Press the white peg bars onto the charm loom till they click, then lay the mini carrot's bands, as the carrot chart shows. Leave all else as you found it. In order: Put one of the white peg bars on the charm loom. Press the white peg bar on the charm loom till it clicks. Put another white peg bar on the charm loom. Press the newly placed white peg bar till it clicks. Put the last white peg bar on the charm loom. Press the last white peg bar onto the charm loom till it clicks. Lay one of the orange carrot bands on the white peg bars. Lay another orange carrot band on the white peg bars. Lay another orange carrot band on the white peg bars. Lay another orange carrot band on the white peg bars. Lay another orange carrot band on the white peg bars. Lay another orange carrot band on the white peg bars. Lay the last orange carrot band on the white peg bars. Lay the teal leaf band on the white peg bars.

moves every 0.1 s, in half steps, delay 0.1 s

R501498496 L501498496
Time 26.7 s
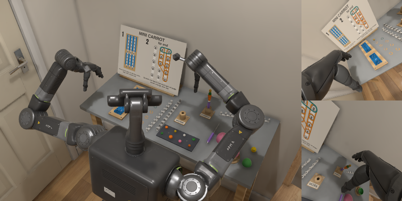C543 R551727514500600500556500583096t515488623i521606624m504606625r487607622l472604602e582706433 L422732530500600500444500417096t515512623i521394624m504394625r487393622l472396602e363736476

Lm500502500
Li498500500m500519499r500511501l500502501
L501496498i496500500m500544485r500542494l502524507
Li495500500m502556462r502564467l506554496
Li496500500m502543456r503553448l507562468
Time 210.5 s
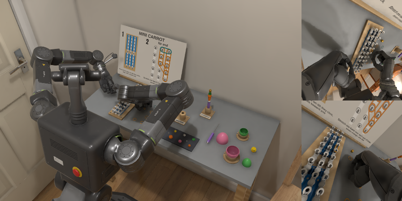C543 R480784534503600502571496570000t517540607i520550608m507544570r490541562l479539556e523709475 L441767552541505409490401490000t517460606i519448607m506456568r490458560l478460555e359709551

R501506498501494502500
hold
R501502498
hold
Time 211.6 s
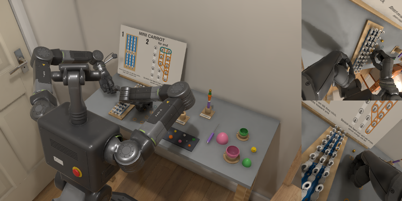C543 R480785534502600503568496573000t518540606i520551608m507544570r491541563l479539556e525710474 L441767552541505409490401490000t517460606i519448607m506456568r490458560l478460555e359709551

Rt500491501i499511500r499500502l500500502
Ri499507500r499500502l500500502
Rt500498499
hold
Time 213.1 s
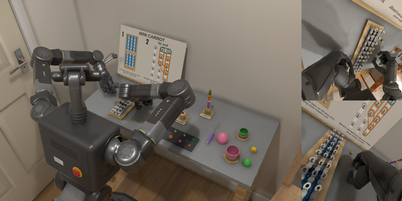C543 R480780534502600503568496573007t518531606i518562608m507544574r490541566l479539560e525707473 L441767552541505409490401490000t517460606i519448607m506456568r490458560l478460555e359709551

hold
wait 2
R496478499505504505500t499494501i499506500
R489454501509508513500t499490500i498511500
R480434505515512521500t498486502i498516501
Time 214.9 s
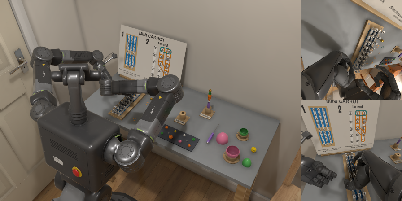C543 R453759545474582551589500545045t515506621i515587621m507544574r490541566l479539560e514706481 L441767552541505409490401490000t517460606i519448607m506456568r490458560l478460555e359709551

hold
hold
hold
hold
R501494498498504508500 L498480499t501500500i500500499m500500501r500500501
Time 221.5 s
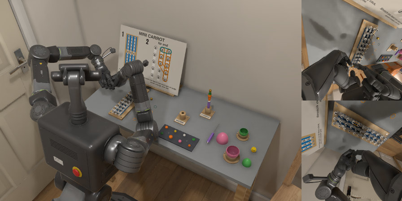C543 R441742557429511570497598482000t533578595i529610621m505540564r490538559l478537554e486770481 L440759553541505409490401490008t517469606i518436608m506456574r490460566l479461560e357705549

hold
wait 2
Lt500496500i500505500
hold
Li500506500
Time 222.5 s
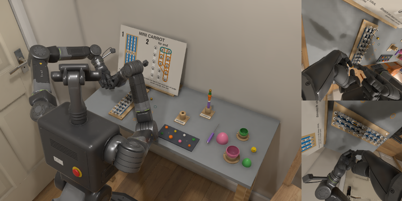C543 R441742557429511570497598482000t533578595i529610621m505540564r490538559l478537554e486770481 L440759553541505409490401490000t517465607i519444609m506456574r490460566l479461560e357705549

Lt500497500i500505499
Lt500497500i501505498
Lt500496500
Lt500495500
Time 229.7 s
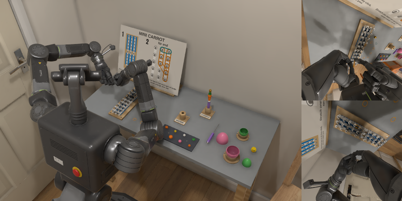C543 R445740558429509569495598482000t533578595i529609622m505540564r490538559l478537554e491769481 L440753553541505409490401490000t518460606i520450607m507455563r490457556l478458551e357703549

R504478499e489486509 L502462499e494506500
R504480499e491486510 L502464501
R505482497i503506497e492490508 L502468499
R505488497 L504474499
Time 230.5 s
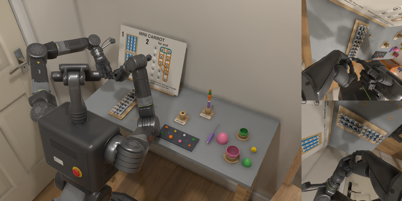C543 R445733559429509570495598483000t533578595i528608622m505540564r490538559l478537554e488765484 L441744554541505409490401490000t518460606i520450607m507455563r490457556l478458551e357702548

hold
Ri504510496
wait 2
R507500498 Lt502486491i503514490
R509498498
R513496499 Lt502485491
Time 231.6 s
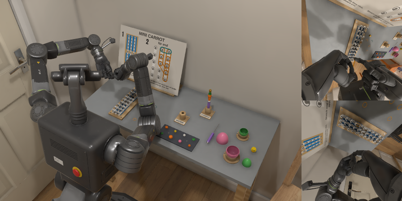C543 R447732559429509569495598482000t533578595i529610621m505540564r490538559l478537554e489763484 L442743554541505409490401490000t518459607i519450607m507455563r490457556l478458551e357702548

R513492499
R513490499i504507496
R513492499
R515490500
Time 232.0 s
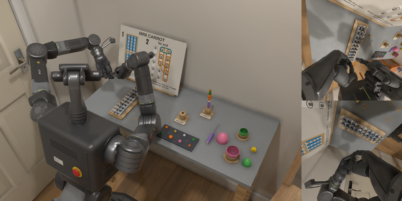C543 R448730559429509569495598482000t533578595i528611621m505540564r490538559l478537554e490762485 L442743554541505409490401490000t518459607i519450607m507455563r490457556l478458551e357702548

R515490500i504505497e514488502
R513488499
R513488499i505504498
hold
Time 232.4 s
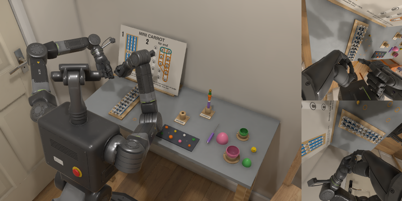C543 R450728559429509569495598482000t533578595i528612620m505540564r490538559l478537554e491760485 L442743554541505409490401490000t518459607i519450607m507455563r490457556l478458551e357701548

Ri506503499
hold
Ri506502499
Ri506502499
Ri506501499
hold
Ri506502499
Ri506502499
R509498498
R511496499
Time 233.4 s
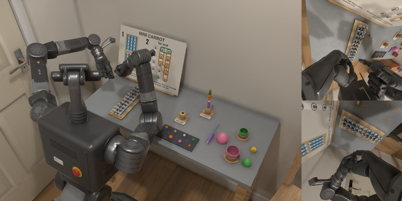C543 R450727560429509569495598482000t533578595i529610621m505540564r490538559l478537554e491759486 L442743554541505409490401490000t518459607i519450607m507455563r490457556l478458551e357701548

R516496502e516492500
R520494503e525488499
R522494502e525488499
hold
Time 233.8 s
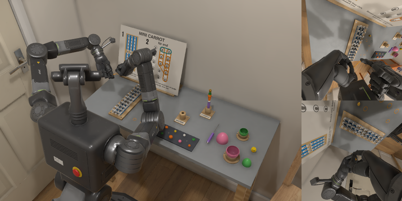C543 R452726560428509569495598482000t533578595i529610621m505540564r490538559l478537554e493758486 L442743554541505409490401490000t518459607i519450607m507455563r490457556l478458551e357702548

hold
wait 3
R511500499
R513500499
R516500500e518494497
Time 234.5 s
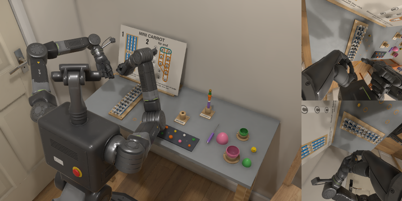C543 R452726560428509569494598482000t533578595i529610621m505540564r490538559l478537554e495758486 L442743554541505409490401490000t518459607i519450607m507455563r490457556l478458551e357702548

R518498501e522492496
hold
hold
hold
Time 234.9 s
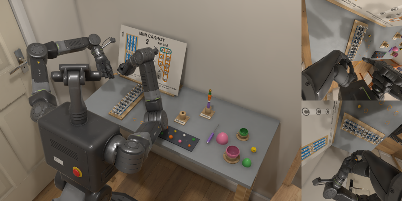C543 R453726561428508569494598482000t533578595i528610621m505540564r490538559l478537554e497757485 L442743554541505409490401490000t518459607i519450607m507455563r490457556l478458551e357701548

Ri507503498
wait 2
R507496496
R504492493e491498504
R502488492e484498506
R500488494i507503499e481496507
R502490494e486496506
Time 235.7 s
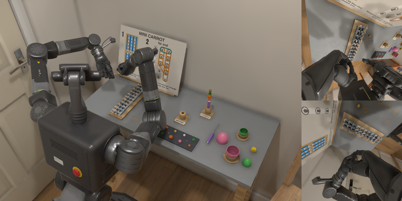C543 R453725560428508569494598482000t533578595i528610621m505540564r490538559l478537554e495757486 L442743554541505409490401490000t518459607i519450607m507455563r490457556l478458551e357702548

R500490492i507502499e486496505
R502490492e488496505
R500490494i506501499e488494505
R500490494e490496506 Lt502485490
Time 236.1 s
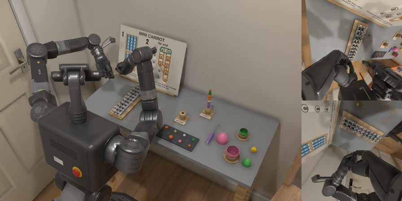C543 R451723559429509569494598482000t533578595i530611621m505540564r490538559l478537554e491757487 L442743554541505409490401490000t518459607i519450607m507455563r490457556l478458551e357701548

R500490494i505500499e491494504
R502490492e491494504
R502490494e491494504
R502492494i504500500e493496504
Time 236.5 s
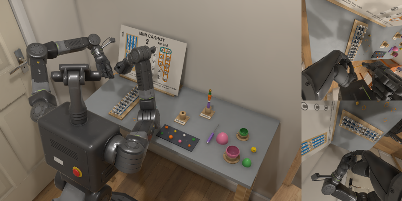C543 R450722558429509569495598482000t533578595i531611621m505540564r490538559l478537554e489756488 L442743554541505409490401490000t518459607i519450607m507455563r490457556l478458551e357701548

R502492494i503499500e493494504
hold
R504494495i502498501
hold
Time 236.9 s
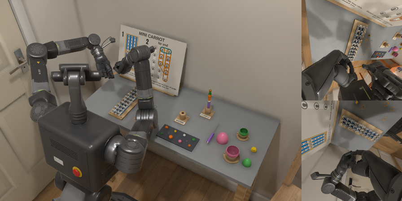C543 R449721558429509569495598482000t533578595i531611621m505540564r490538559l478537554e487756488 L442743554541505409490401490000t518459607i519450607m507455563r490457556l478458551e357701548

Ri502499501
Ri502499500
Ri502499500
Ri502499500
Ri502499500
Ri502499500
R506496500 L497500497500496500500t502484489i504515489
R509498505e515494500 L497500497500490500500
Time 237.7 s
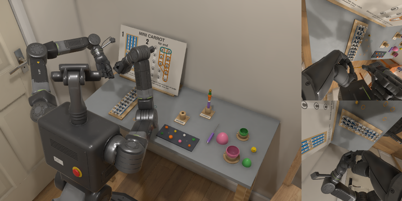C543 R449721558429509569495598482000t533578595i529610621m505540564r490538559l478537554e486756488 L442743554541505409490401490000t518459607i519450607m507455563r490457556l478458551e357701548

R510500507e521492498 L497500497499486502500
R512504510e523492498 L497500497499484502500
R511504511e521492498 L497500497500484500500
R509506513e521494500 L497500497500484500500
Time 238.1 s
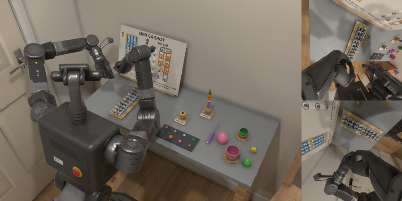C543 R450722559429509569495598482000t533578595i528610621m505540564r490538559l478537554e489755488 L442743554548505412491401490000t518459607i519450607m507455563r490457556l478458551e353701547

R507504512e519492499 L497500497500484500500
R509508513e519494497 L497500497500484500500
R507506512e518492497 L497498495500484500500
R505510514i505499500e518494497 L495498495499484502500
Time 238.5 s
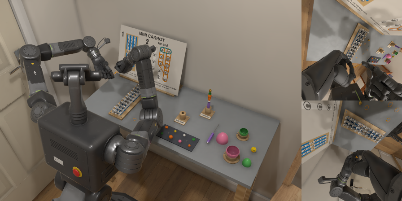C543 R451723562429509569495598482000t533578595i527610621m505540564r490538559l478537554e492755487 L442743554557504418491401489000t518459607i519450607m507455563r490457556l478458551e349702545

R505510514i506499500e517494498 L495498495499484502500
R503510513e515494498 L497500495500484500500
R503510513i507499500e515494498 L498500493500482500500e472514490
R501510513e513494497 L498498493500482500500
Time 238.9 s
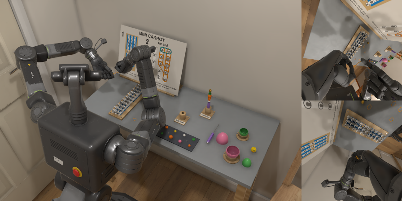C543 R450726565428509569495598481000t533578595i527609621m505540564r490538559l478537554e495754487 L443743555565505424493401488000t518459607i519450607m507455563r490457556l478458551e344702543

R502508509e511496499 L498498493500488500500e477516494
Ri508500500 L498496493
L498498493500498500500
Ri509501499
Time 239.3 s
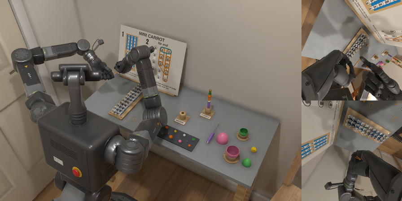C543 R449727567428509569495598481000t533578595i527609622m505540564r490538559l478537554e496753487 L443743555572504430494401487000t518459606i519450607m507455563r490457556l478458551e341704542

L498496493
hold
hold
Ri508500499
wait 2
R508498500503494497500i508501500 L497498495t502485490
R511494499505488497500e517484498 L497498497501502502500i503514490
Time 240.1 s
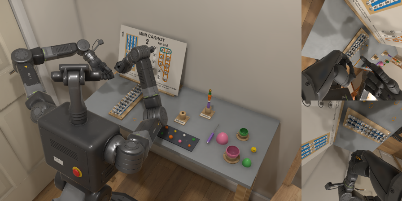C543 R449727567428510569495598481000t533578595i528609621m505540564r490538559l478537554e497753487 L443743555572504431494401487000t518459606i519450607m507455563r490457556l478458551e340704542

R511490497505486497500i509501500e525478499 L499498498501504502500
R513490497503486497500e525476499 L499496498
R512490495503484497500i508500499e521478500 L497498497500504500500t502486490
R512488493503484497500i507501498e521478500 L496496499t502486491
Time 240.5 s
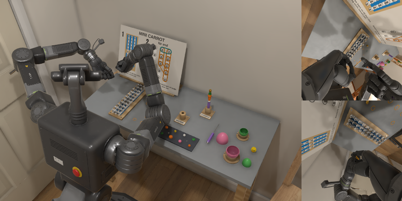C543 R450726566422509562497598481000t533578595i530610622m505540564r490538559l478537554e500750487 L443743556571505430495401487000t518459607i520450607m507455563r490457556l478458551e341704542

R511488491503486497500e521478498 L497498497
R513488489503486497500i506501498e519480497 L497498497500502500500
R510488486503484497500i506501499e517478498 L496498499500504500500
R510490486503484497500e517480498
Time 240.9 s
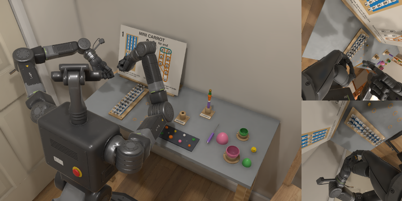C543 R450724564416509553499598481000t533578595i530609621m505540564r490538559l478537554e503746486 L442743556569505428494401487000t518459607i520450607m507455563r490457556l478458551e342704543

R508490488503484497500e515478498 L498498499500504500500
R506490487503484497500i504501499e513478497 L496498501
R504492487501484496500e511478499 L496498501500502500500
R504494487501486496500i503502499e510478501 L496500501500502500500
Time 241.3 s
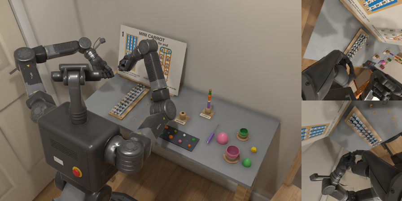C543 R450723561410508543501598482000t533578595i532609621m505540564r490538559l478537554e506743486 L442743557568505427493401487000t518459607i520450607m507455563r490457556l478458551e343704543

R503494490501486498500i502502499e508478500 L496500501
R502494492502484499500i501502499e506476502 L498498501500502500500
R502496492501484498500e503476503 L496500501499504502500
R502496494501486496500i500502500e503476503 L496500501
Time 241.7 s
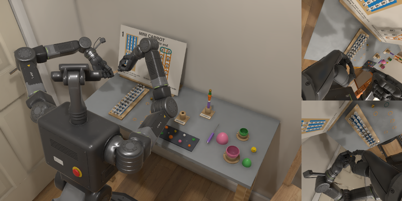C543 R449722559406508533502598482000t533578595i532610621m505540564r490538559l478537554e507740486 L442743557567505425493401488000t518459607i520450607m507455563r490457556l478458551e344704544

R504496495501490496500i500502500 L498500501
Ri499502500
hold
hold
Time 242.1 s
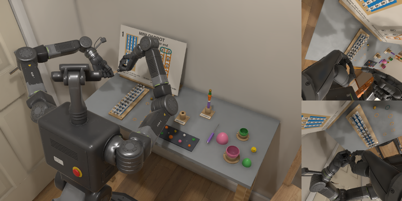C543 R449722559404509528504598483000t533578595i530610622m505540564r490538559l478537554e508737487 L442743558565505425494401488000t518459607i520450607m507455563r490457556l478458551e345704544

Ri500501499
Ri500501499
hold
Ri500502499
hold
R503498497501498498500 L496498499500502500500i503513491
R501496496501494498500e499484502 L496498501500506500500
R501494496501490498500e499476502 L496500501500510500500t502487491
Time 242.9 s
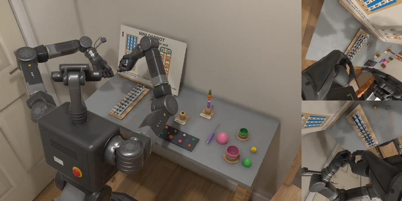C543 R449722559404508527504598483000t533578595i529610621m505540564r490538559l478537554e507737487 L442743558565505424493401488000t518459607i519450607m507455563r490457556l478458551e345704544

R502494494501488498500 L498500501500512500500i503512491
R500496492501488498500e499476504 L498500501500514500500
R498494491499488498500e499474504 L497498503500514500500t501487492
R500494494499488498500i500501500e497472503 L495498503500512500500
